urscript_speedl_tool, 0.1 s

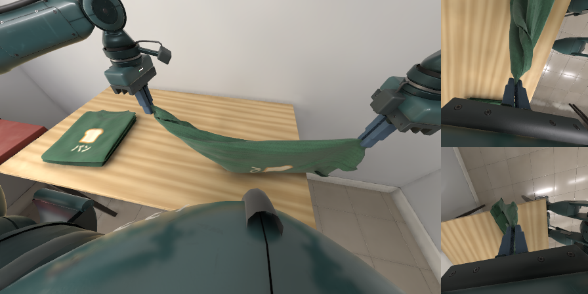R 338 249 231, 0 100 0, -19 0 -98, 6. L -203 249 352, 1 100 -1, -19 -1 -98, 4. Base. Head 12 50. Camera 528, 0 77 64, 100 0 0

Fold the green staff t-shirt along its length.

speedl(in_tool([0.000, 0.000, 0.000, 0.00, 0.00, 0.00]), a=5) # right
rq_move(240) # right
speedl(in_tool([0.000, 0.000, 0.000, 0.00, 0.00, 0.00]), a=5) # left
rq_move(242) # left
set_base([0.000, 0.000, 0.00])
set_head([0.00, 0.00])
